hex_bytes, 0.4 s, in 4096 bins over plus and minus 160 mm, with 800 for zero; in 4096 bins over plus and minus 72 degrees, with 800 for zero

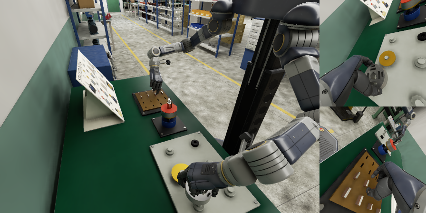R -33 520 913, -23 97 -9, 36 0 -93, 20, tips 15 22 124, 15 71 126, 6 44 74, -10 40 66, -21 39 60. L 114 489 265, 0 100 0, 92 0 -40, 72, tips 15 -3 125, 24 -90 126, 6 -90 125, -10 -41 57, -22 -41 52. Base. Camera 564, -1 58 82, 100 1 0

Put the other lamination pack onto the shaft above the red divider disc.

8037FC7FF800800800CB1800800800800800800800800800800800800800800800B4A5B96027F77FE78066A8008008008008008008008008008027E07F07FC7F57E9800800800
